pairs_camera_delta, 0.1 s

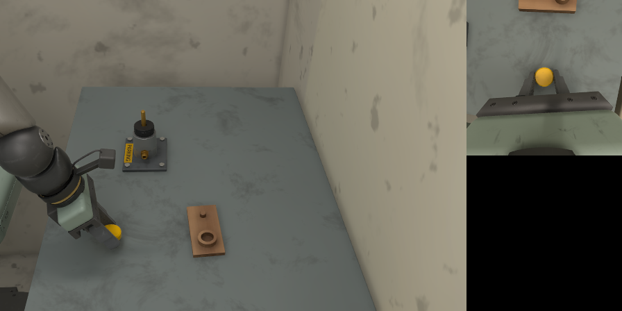R -214 133 885, 38 63 68, 31 60 -74, 36. Base. Camera 684, 6 -79 -61

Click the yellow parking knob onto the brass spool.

position x=+1 y=-20 z=-10 rotation rx=+0.1 ry=-1.2 rz=-0.9 grip=-36 | base forward=+0 left=+0 turn_left=+0.0
